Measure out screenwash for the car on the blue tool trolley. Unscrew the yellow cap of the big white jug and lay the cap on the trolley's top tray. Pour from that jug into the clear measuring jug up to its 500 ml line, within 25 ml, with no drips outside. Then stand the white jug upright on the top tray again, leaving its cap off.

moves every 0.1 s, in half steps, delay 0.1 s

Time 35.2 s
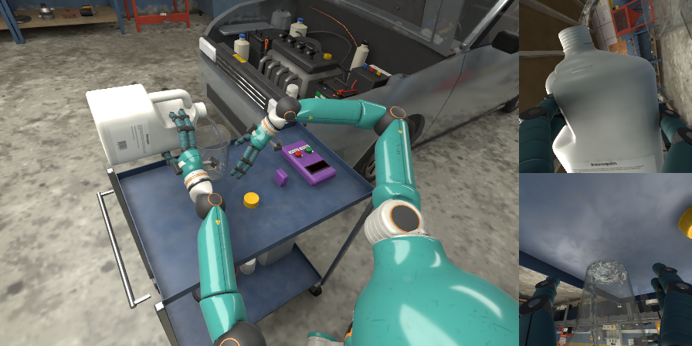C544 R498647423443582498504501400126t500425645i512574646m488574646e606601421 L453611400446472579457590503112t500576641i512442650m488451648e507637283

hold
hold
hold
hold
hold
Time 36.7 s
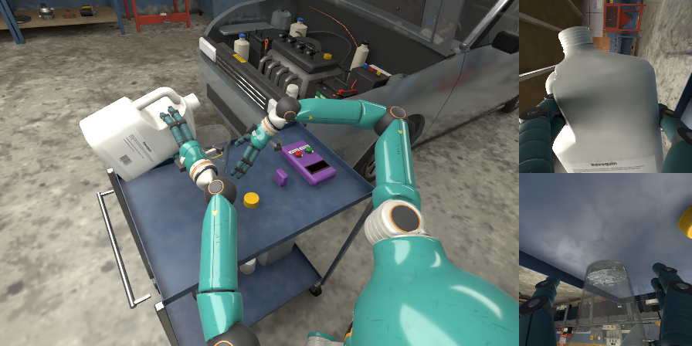C544 R498647423443582498504501400126t500425645i512574646m488574646e606601421 L453609397436495577497600505112t500576641i512442650m488451648e504631281

hold
hold
hold
hold
hold
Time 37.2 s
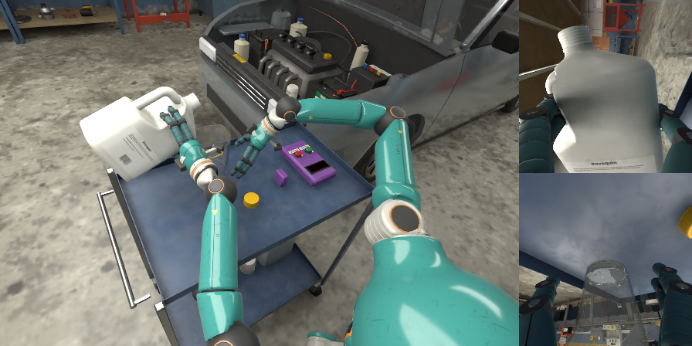C544 R498647423443582498504501400126t500425645i512574646m488574646e606601421 L453609397436495577497600505112t500576641i512442650m488451648e504630281

hold
hold
hold
hold
hold
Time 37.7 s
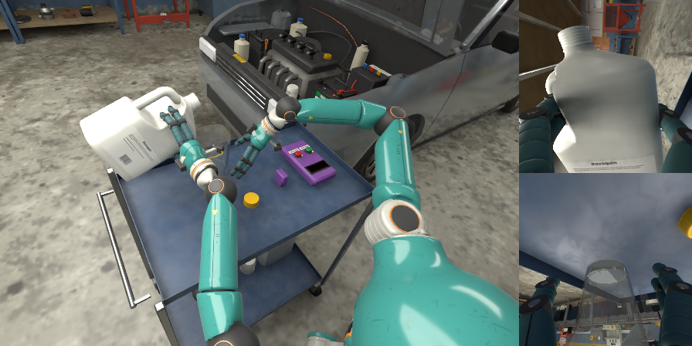C544 R498647423443582498504501400126t500425645i512574646m488574646e606601421 L453609397436495577497600505112t500576641i512442650m488451648e504630281

hold
hold
L514484490501498516500
L522484483501496525500e491514484
L516488491497500532500
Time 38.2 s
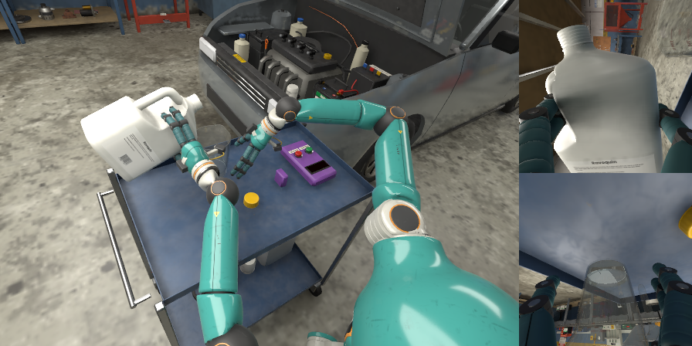C544 R498647423443582498504501400126t500425645i512574646m488574646e606601421 L455609396436492576494600505112t500576641i512442650m488451648e504631280

L505492503494504535500
L502496506494502535500
L504492505493500533500t500445501i500522500m500525497
L507488502493500533500
L506486500495500531500
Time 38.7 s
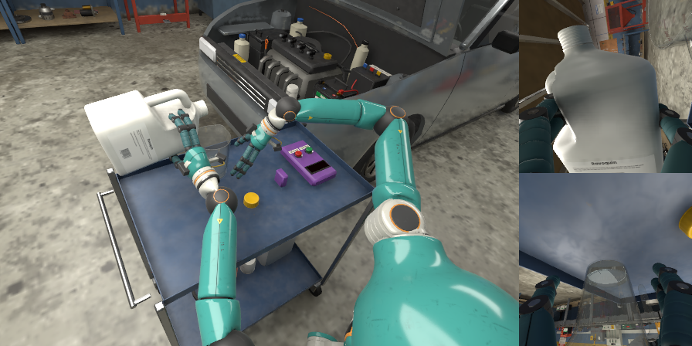C544 R498647423443582498504501400126t500425645i512574646m488574646e606601421 L456610397440482578472596501112t500576641i512442649m488451648e503634279

L504488499495500526500
L502490499497500524500
L499488498498500521500
L501486498499500519500
hold
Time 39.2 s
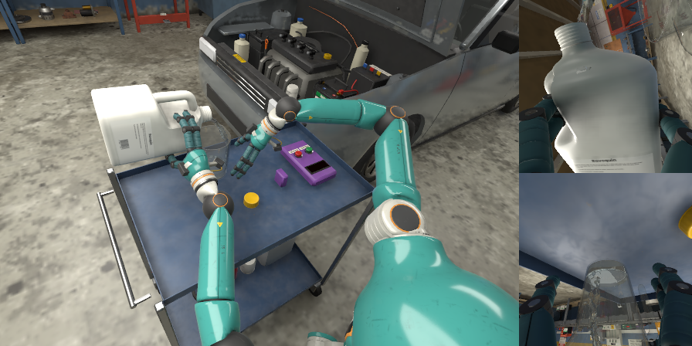C544 R498647423443582498504501400126t500425645i512574646m488574646e606601421 L456610397443476579458591497112t500575641i512442649m488451648e503635279

hold
L504488499
hold
hold
hold
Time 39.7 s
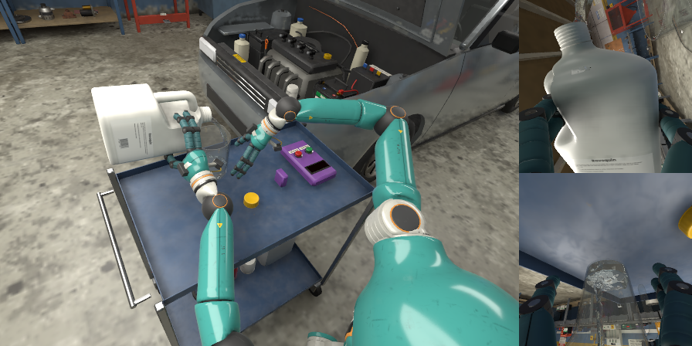C544 R498647423443582498504501400126t500425645i512574646m488574646e606601421 L456610397444475579456590497112t500575641i512441649m488451648e503636279

hold
hold
hold
hold
hold
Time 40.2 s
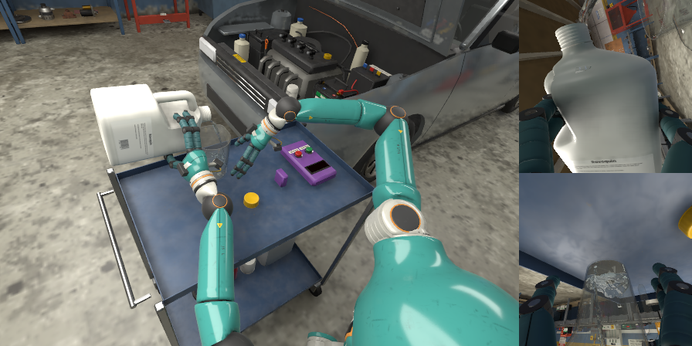C544 R498647423443582498504501400126t500425645i512574646m488574646e606601421 L456610397443475579456590497112t500575641i512441649m488450648e503636279

hold
hold
hold
hold
L503486497497500511500
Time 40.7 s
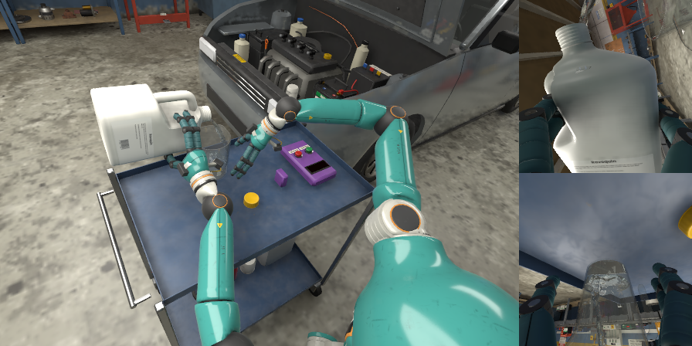C544 R498647423443582498504501400126t500425645i512574646m488574646e606601421 L456610397444475579456590497112t500575641i512441649m488450648e503636279

L501484498496500514500
hold
hold
L503490497
hold
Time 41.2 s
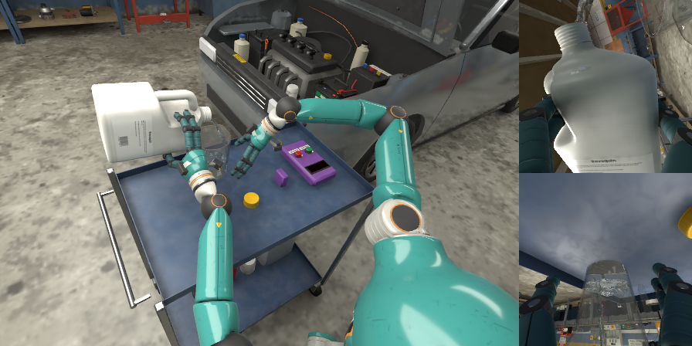C544 R498647423443582498504501400126t500425645i512574646m488574646e606601421 L456609397444475579454589495112t500575641i512441649m488450648e503635278

hold
hold
hold
hold
hold
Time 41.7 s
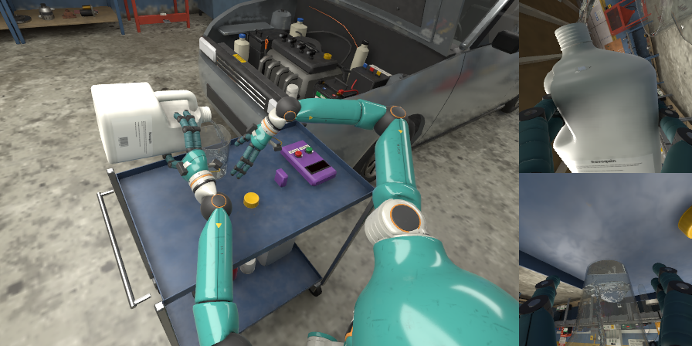C544 R498647423443582498504501400126t500425645i512574646m488574646e606601421 L456609397444475579454589495112t500575641i512441649m488450648e503635278

hold
hold
hold
hold
hold
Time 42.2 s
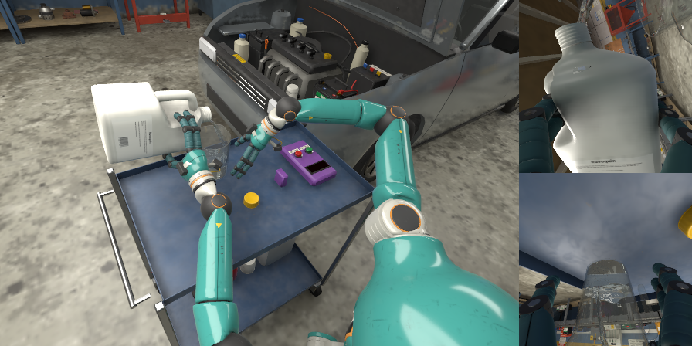C544 R498647423443582498504501400126t500425645i512574646m488574646e606601421 L456609397444475579454589495112t500575641i512441649m488450648e503635278

hold
hold
L506490500504500499500
L506490500507500488500
L506490498509500481500e501492502
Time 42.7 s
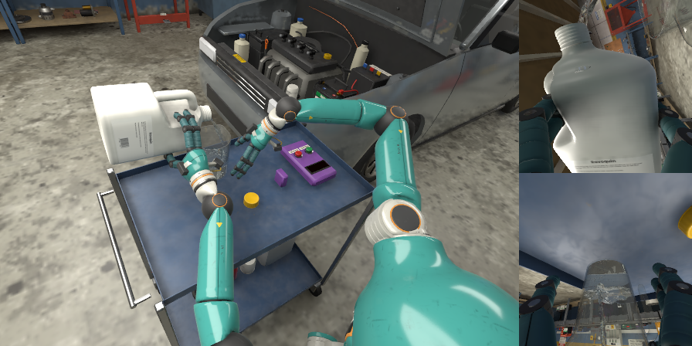C544 R498647422443582498504501400126t500425645i512574646m488574646e606601421 L456609397443476579458591497112t500575641i512441649m488450648e503635278

L503488495510500476500
L500484494508500477500
L500482492506500479500
L503482491506498486500
L505486490503494491500
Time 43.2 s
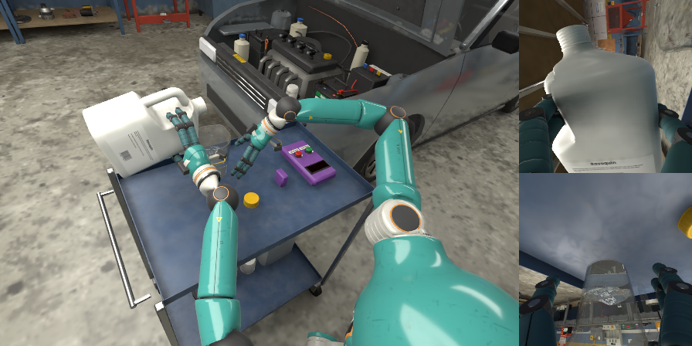C544 R498647423443582498504501400126t500425645i512574646m488574646e606601421 L456609395437487577485599504112t500575641i512441649m488450648e503633278

L507488494
L506490498500498506500
hold
hold
hold
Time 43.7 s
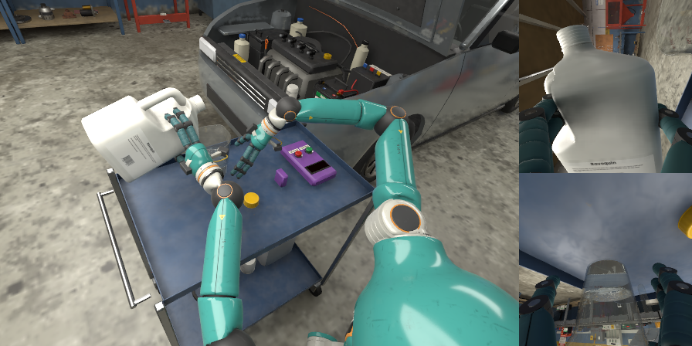C544 R498647423443582498504501400126t500425645i512574646m488574646e606601421 L456608395435490575491599505112t500575641i512441649m488450648e503633279

hold
hold
hold
hold
hold
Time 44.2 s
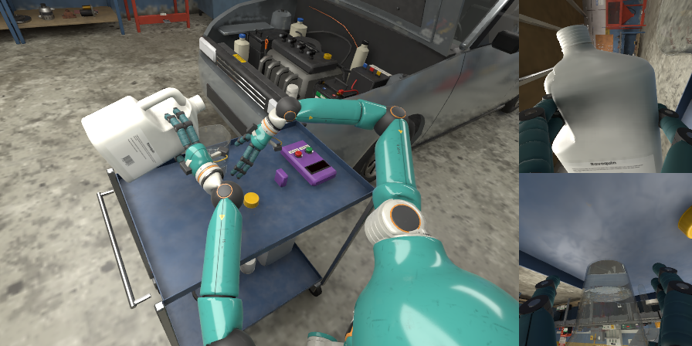C544 R498647423443582498504501400126t500425645i512574646m488574646e606601421 L456608395435490575491599505112t500575641i512441649m488450648e503633279

hold
hold
hold
hold
hold
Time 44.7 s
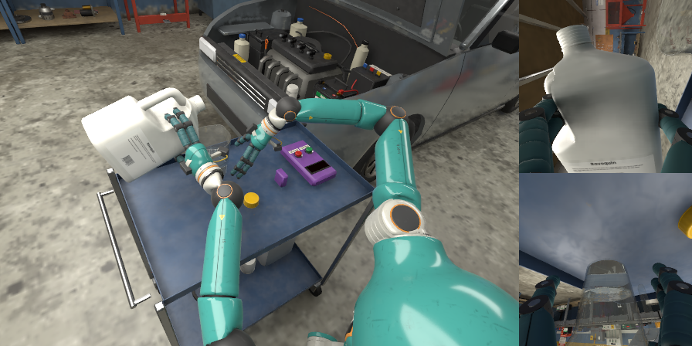C544 R498647423443582498504501400126t500425645i512574646m488574646e606601421 L456608395435490575491599505112t500575641i512441649m488450648e503633279

hold
hold
hold
L509492508498504515500
L513492515497508524500
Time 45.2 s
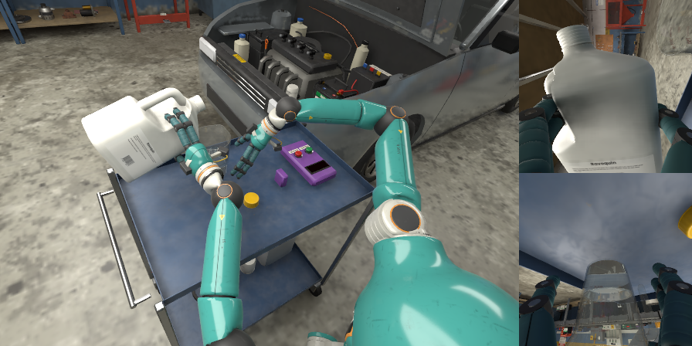C544 R498647422443582498504501400126t500425645i512574646m488574646e606601421 L456608395435490575490599505112t500575641i512441649m488450648e503633279

L513494515494506529500
L509496508494502529500
L505494503494500529500
L501494498495498526500
L501492498497498524500
